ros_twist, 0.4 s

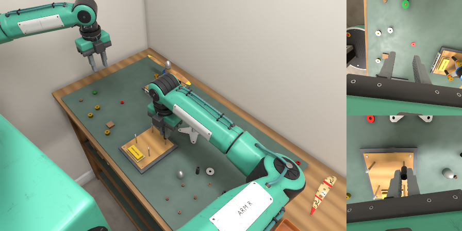R 510 26 101, 0 0 -100, -2 -100 0, 11. L 540 367 217, 0 0 -100, 99 -17 0, 35. Base. Camera 109 -305 769, 54 40 -74, 61 -79 1

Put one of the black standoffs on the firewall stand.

right_twist: {linear: {x: 0.001, y: 0.002, z: -0.051}, angular: {x: 0.00, y: 0.00, z: 0.00}}
right_gripper: {position: 0.000}
left_twist: {linear: {x: 0.000, y: 0.000, z: 0.000}, angular: {x: 0.00, y: 0.00, z: 0.00}}
left_gripper: {position: 0.035}
cmd_vel: {linear: {x: 0.000, y: 0.000}, angular: {z: 0.000}}
